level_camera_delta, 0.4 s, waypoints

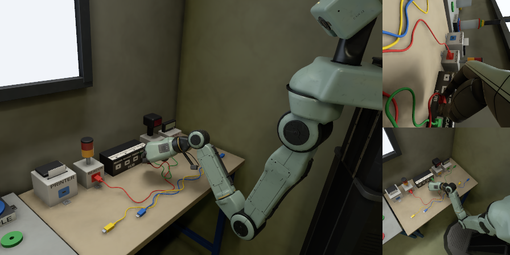R -121 597 988, -40 66 64, -87 -7 -48, 4, tips 18 39 148, 22 70 150, 8 54 75, -14 52 67. Base. Camera 666, 4 40 92, 99 -10 0

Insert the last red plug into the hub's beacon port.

R448501441499469501496t503518495i503483494m500500500r500500500
